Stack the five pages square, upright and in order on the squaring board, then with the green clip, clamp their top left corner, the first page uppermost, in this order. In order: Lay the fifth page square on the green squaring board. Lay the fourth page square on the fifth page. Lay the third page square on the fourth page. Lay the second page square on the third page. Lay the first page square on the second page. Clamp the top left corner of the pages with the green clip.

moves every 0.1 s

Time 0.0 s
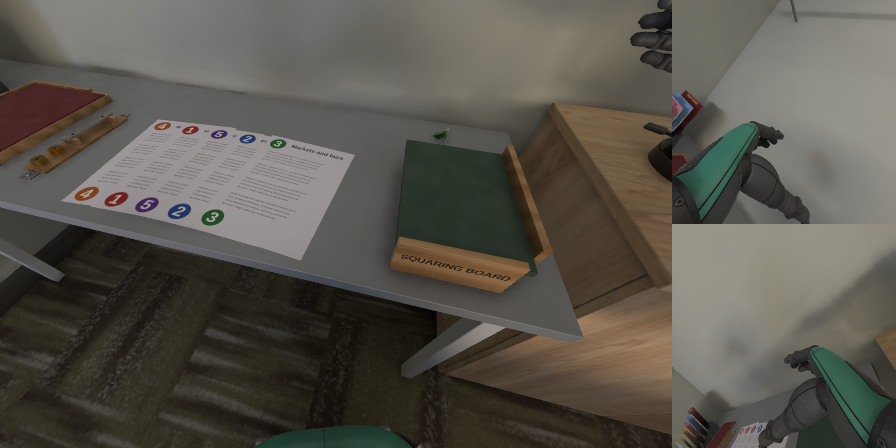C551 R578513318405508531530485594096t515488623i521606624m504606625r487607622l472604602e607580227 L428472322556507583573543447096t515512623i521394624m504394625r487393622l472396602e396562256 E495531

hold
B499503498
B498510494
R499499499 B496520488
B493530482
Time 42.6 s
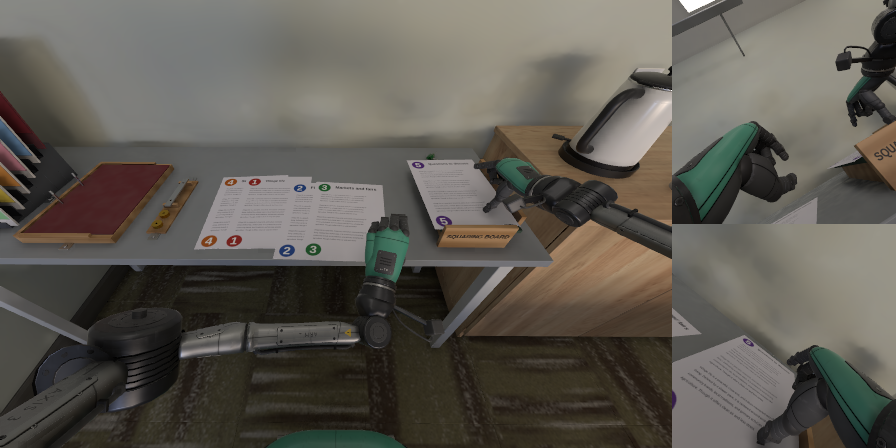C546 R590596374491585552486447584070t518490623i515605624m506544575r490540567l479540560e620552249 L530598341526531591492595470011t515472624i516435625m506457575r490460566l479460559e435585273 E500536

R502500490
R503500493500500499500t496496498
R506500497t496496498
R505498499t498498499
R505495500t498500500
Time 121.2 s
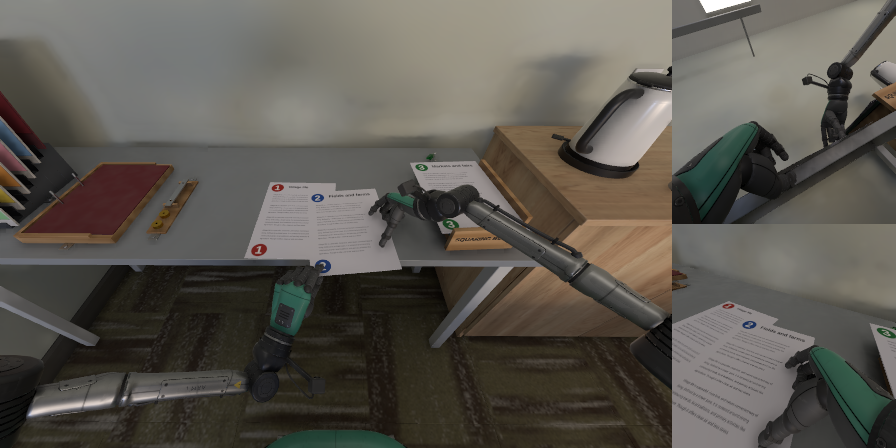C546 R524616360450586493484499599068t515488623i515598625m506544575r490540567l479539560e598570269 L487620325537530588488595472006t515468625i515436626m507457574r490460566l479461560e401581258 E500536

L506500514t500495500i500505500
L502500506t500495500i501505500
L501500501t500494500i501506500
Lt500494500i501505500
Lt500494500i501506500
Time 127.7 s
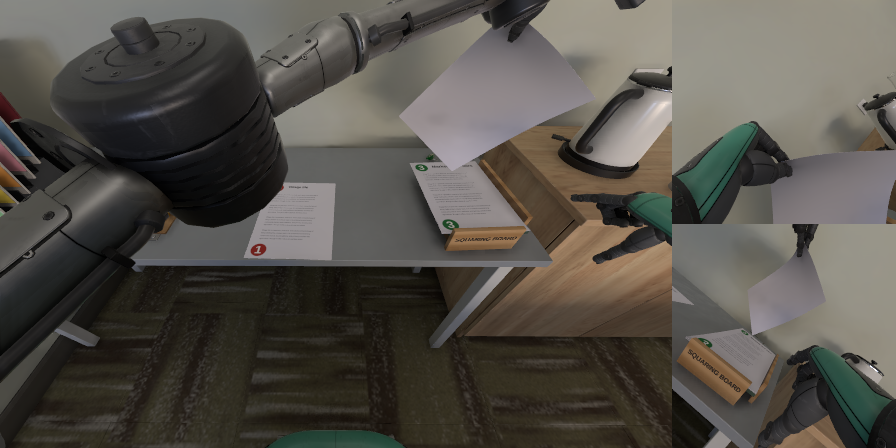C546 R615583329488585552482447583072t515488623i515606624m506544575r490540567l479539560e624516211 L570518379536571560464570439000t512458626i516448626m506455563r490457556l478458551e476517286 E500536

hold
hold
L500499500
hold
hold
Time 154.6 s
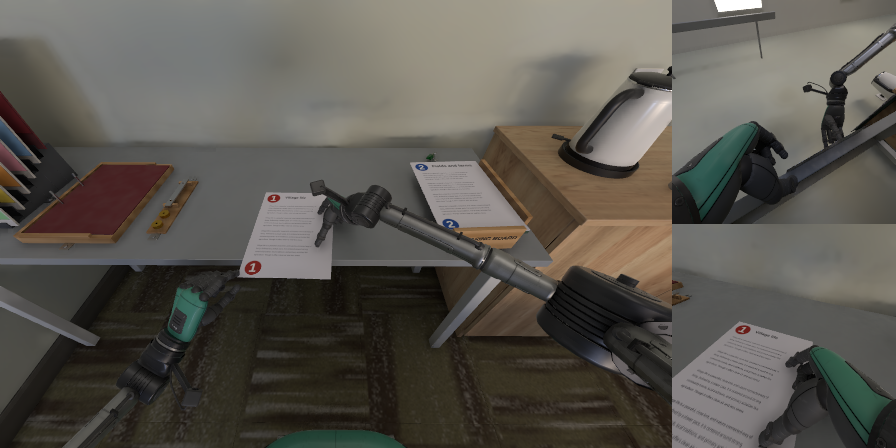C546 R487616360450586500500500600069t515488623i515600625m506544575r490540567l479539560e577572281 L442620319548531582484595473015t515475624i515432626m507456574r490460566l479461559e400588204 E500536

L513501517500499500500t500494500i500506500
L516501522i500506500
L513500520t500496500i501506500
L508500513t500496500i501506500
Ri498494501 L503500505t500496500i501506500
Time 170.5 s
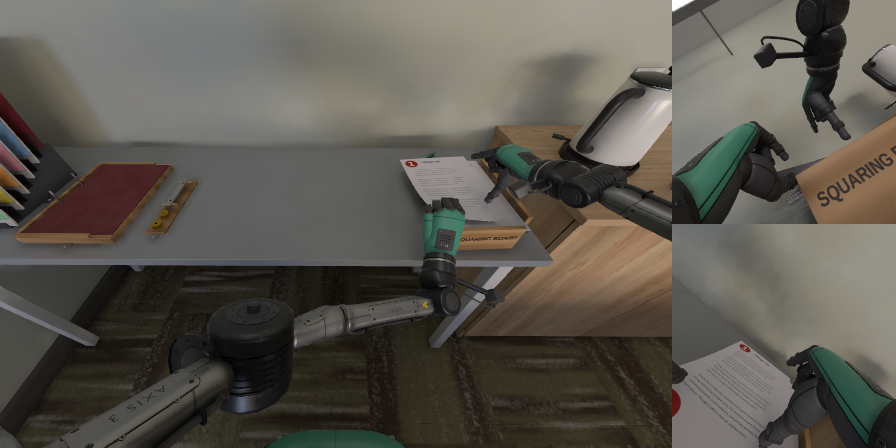C546 R586590377488585551481448583071t515488623i515604624m506544575r490540567l479539560e620550251 L559599355522532592493595469011t515471625i515435626m507456572r490460565l478460558e474577272 E500536

R498519508 L495498478m500500502l501500501
R500515502 L491498471
R500508500 L484498470
L475498474l500501501e465517497
R500500500500500500500 L462498480e455518495
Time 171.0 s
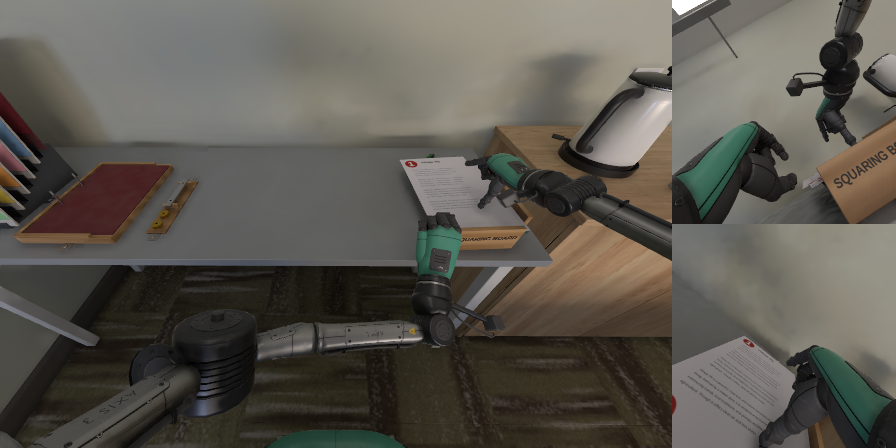C546 R586596378488585552481447583071t514488623i515604624m506544575r490540567l479539560e617554253 L551598341522532592492595469011t515471625i515435626m507456574r490460566l479461559e461584272 E500536

Rt501500500 L453497486e448514497
L455497490e453508499
L464498492e464503499
L480499496e480501499
L493499499501499500500e494500500
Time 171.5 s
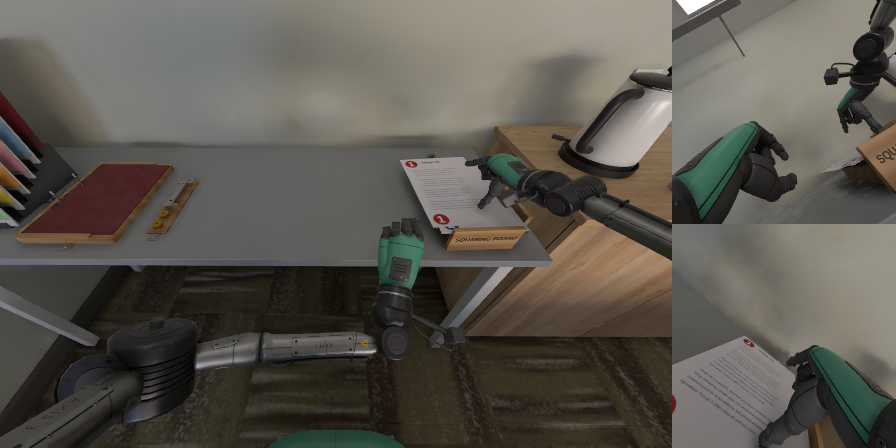C546 R586596378488585551481447583071t515488623i515604624m506544575r490540567l479539560e618554253 L535597337522532592492595469011t515471625i515435626m507456574r490460566l479461560e440588271 E500536

hold
hold
L500500500
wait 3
Rt501499499
hold
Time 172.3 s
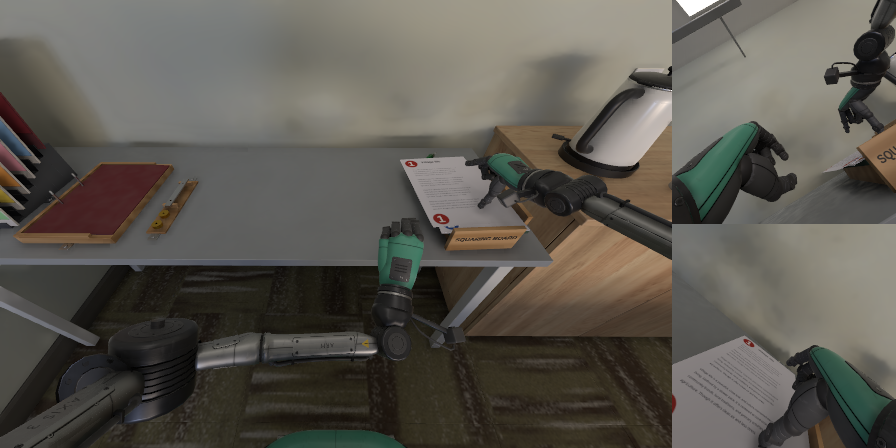C546 R586596378488585551481447583071t515488623i515604624m506544575r490540567l479539560e618554253 L534597337521532593493595469011t515471625i515435626m507456574r490460566l479461560e440588271 E500536

hold
Rt501500500
Rt501501500
Rt501503501
R503500497t501504501
R506501494
R510500491
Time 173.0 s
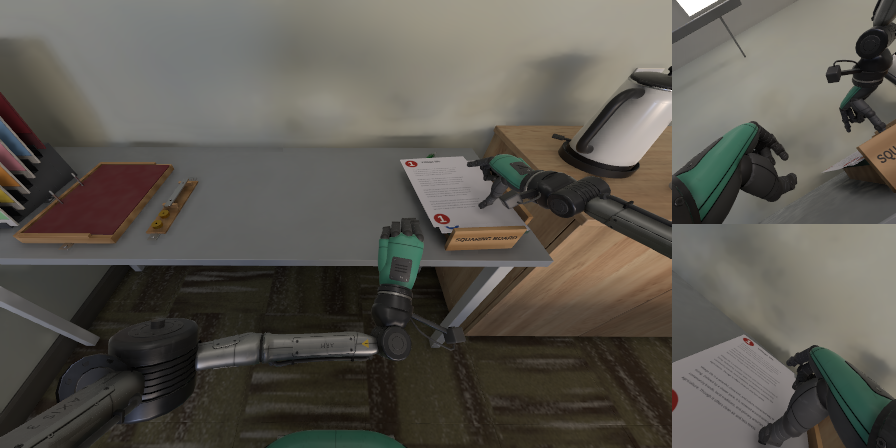C546 R588596377488585551481447583067t517492623i515604624m506544575r490540567l479539560e618553252 L534597337521532593493595469011t515471625i515435626m507456574r490460566l479461560e440588271 E500536

R511500490t499501500
R513500493
R512500497t498497500
R510499498t498495499
R505499496t499495499
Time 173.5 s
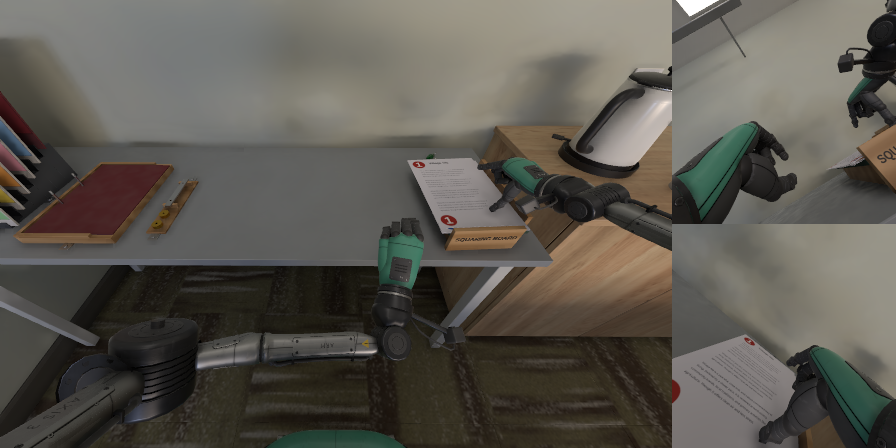C546 R593596375488585552481447583067t516492624i515604624m506544575r490540567l479539560e621549250 L534597337521532593493595469011t515471625i515435626m507456574r490460566l479461560e440588271 E500536

R502500492t499495499
R501500490t499496499
R503500492t499497498
R505500496
R505499499
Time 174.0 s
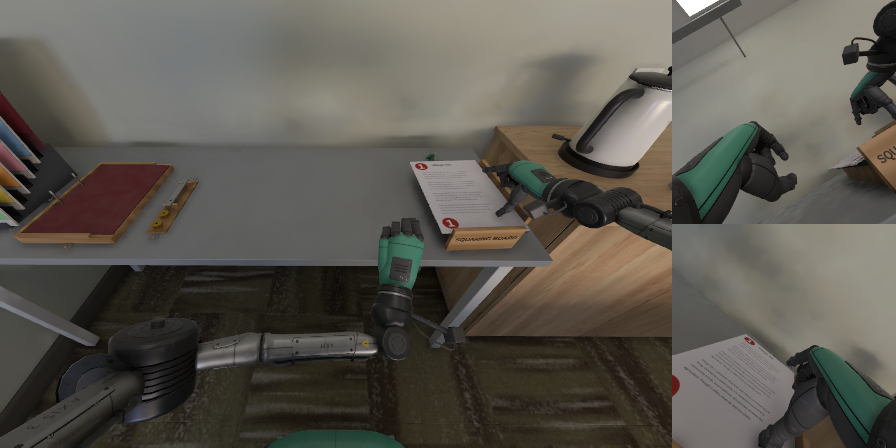C546 R595596371488585551481447583070t516488622i515604624m506544575r490540567l479539560e622548247 L534597337521532593493595469011t515471625i515435626m507456574r490460566l479461560e440588271 E500536

R504496501t499499499
R502492501t499501500
R501488500t500501501
R500490500
R500495500
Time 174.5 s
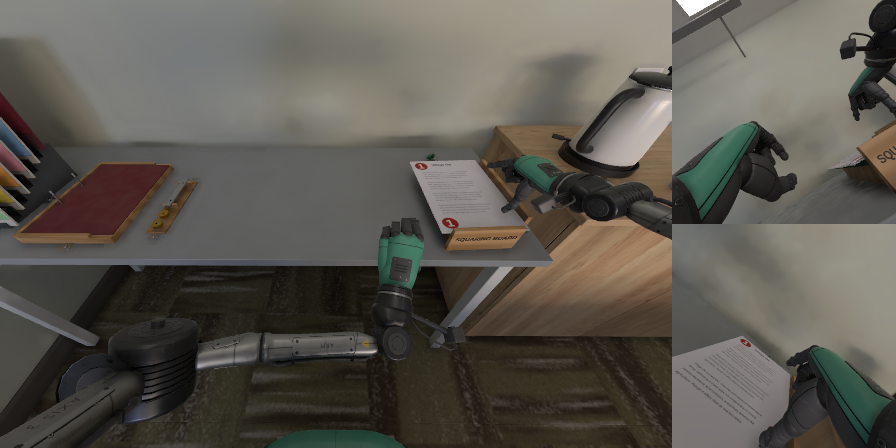C546 R596592371488585552481447583071t515488622i515604624m506544575r490540567l479539560e623546246 L534597337521532593493595469011t515471625i515435626m507456574r490460566l479461560e440588271 E500536

R499499500
hold
hold
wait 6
R496502504
R491504508
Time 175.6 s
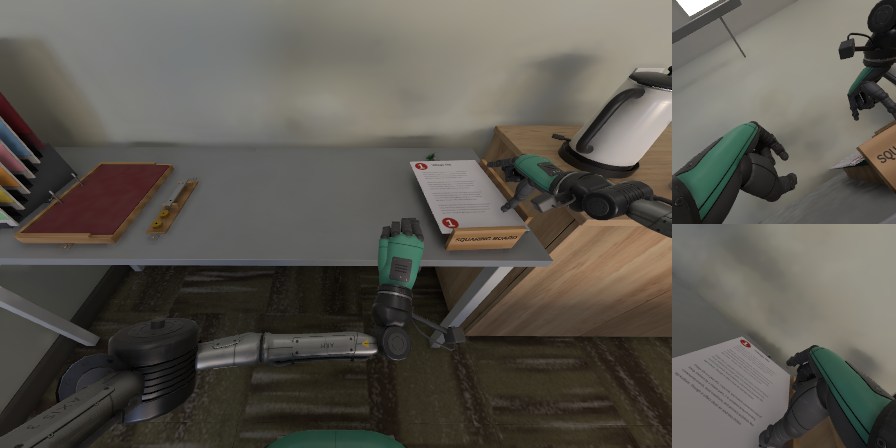C546 R595592372488585552481447583070t515488622i515604624m506544575r490540567l479539560e622546247 L534597337521532593493595469011t515471625i515435626m507456574r490460566l479461560e440588271 E500536

R490507508
R492508506
R496507502
R498504497
R501502493
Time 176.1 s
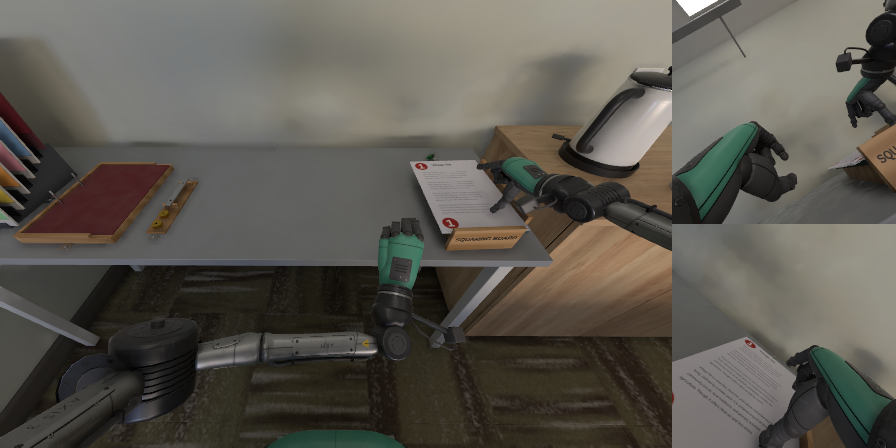C546 R592596374488585551481447583070t515488623i515604624m506544575r490540567l479539560e621550249 L534597337521532593493595469011t515471625i515435626m507456574r490460566l479461560e440588271 E500536

R501500492
R500497494
R500494497t500498500
R500491499
R500489500
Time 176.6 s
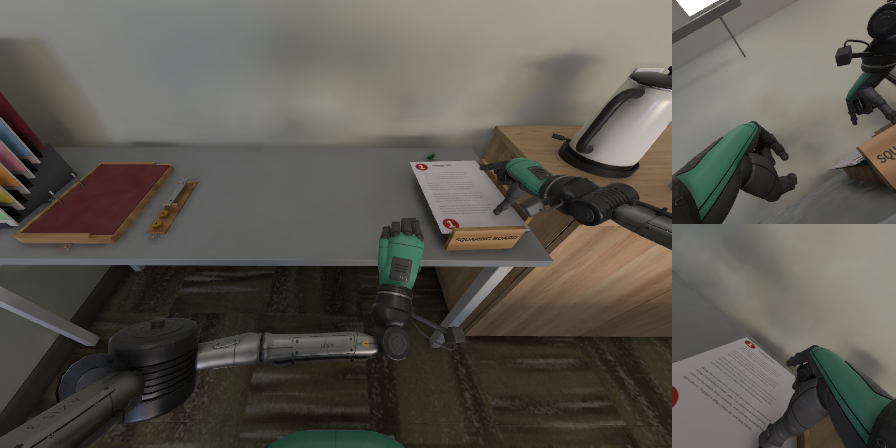C546 R592594371488585552481447583072t515487623i515604624m506544575r490540567l479539560e622549247 L534597337521532593493595469011t515471625i515435626m507456574r490460566l479461560e440588271 E500536

R500492500
Rt500501500
hold
hold
hold
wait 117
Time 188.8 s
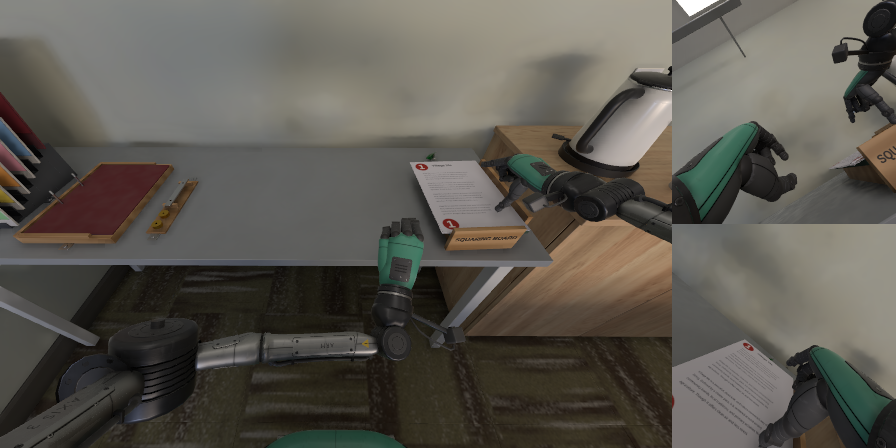C546 R592592371488585552481447583071t515488623i515604624m506544575r490540567l479539560e622548247 L534597337521532593493595469011t515471625i515435626m507456574r490460566l479461560e440588271 E500536

R499492500t500510502i500496501 L498490500t500503500i500497500
R499485500t500515502i500491501 L495481500500500502500t500508500i500492500
R496482502497503499500t500516501i500488500 L486477500500499507500
R493485505494506497500t500512500 L475479501499499512500
R490490508492508496500t500511500i500497498 L466484502499498516500e462486506
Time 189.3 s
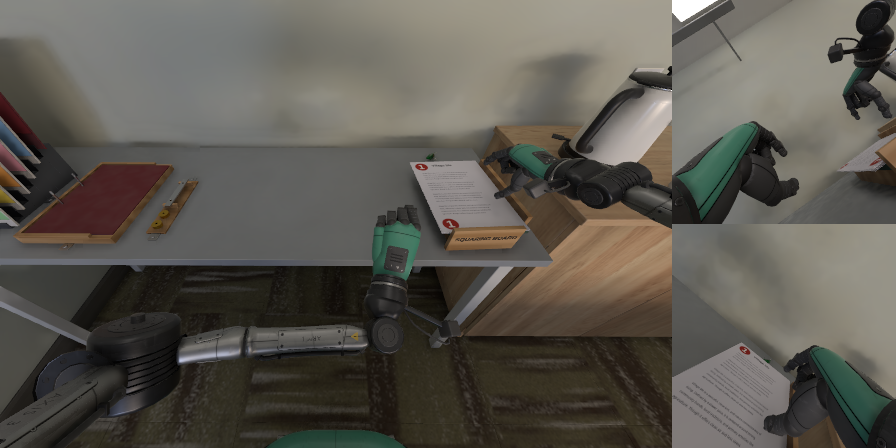C546 R591586372492587548484451586046t515506624i515590626m506544575r490540567l479539560e622547248 L529589337517534592484594468022t515479625i515427626m507456574r490460566l479461560e433586272 E500536

R489496511491510495500i500494499e491506520 L462488502500498518500e460484505
R488500511490511494500t500506500i500489500 L462492502500498519500e460483502
R488501511490511494500i500488500 L462492502500499519500e461482499
R487501511490511494500t500502500i500495500 L462491502500499519500e462479497
R488501511490511494500t500502500i500497500 L463492501501499519500e463478496
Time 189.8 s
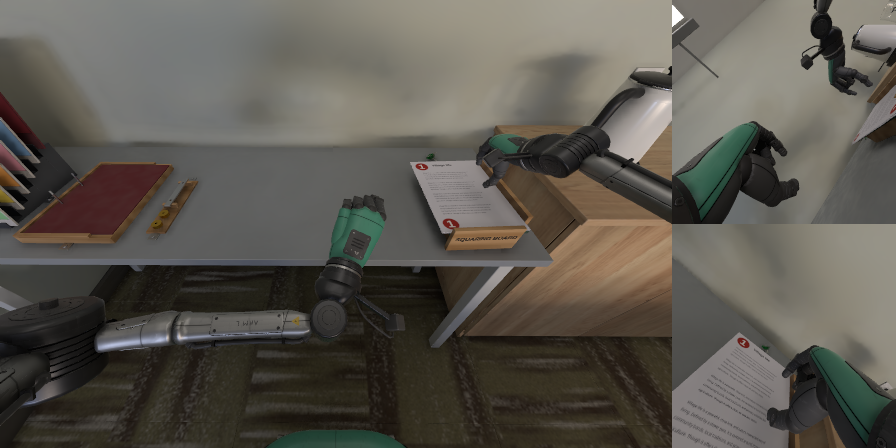C546 R586586377506594535495466594032t515514624i515578625m506544575r490540567l479539560e615551259 L511584337504538592458585467023t515479625i515427626m507456574r490460566l479461560e412576272 E500536

R487501511490511494500t500503500 L464493501501500519500e465476494
R488502511489511494500t500501500i500497500r500500499 L464494501501500520500e465476492
R487501510490511494500t501509499i501490499m500500498r500500498l500500498 L465493501502500520500e467475490
R485502507490512494500t500502500i500498500m500500499r500500499l499500500 L466493501502501519500e469475488
R482503502491512493500t500499500i500503500l500500501 L466493501502502519500e470474485
